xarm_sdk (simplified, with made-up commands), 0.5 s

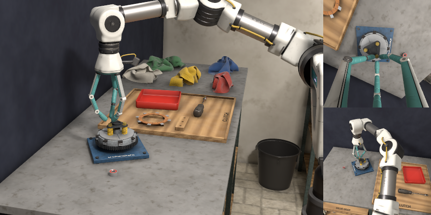R 676 29 120, 0 0 -100, -1 100 0, 15, tips 0 -14 199, 12 7 199, -12 7 199. Base. Camera 274 1241 609, 18 -92 -34, -98 -20 2
arm.set_servo_cartesian([676.3, 29.3, 120.3, -180.0, 0.0, -179.2])
arm.set_gripper_position(75)
arm.move_thumb(0.0, -14.3, 199.0)
arm.move_index(12.3, 7.3, 199.3)
arm.move_middle(-12.0, 6.8, 199.3)
base.move(0.0, 0.0, 0.0)

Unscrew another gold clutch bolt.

arm.set_servo_cartesian([676.4, 28.2, 110.3, -180.0, -0.1, -219.6])
arm.set_gripper_position(73)
arm.move_index(12.4, 7.4, 199.3)
arm.move_middle(-11.2, 6.9, 199.6)
base.move(-0.1, 0.0, 0.0)
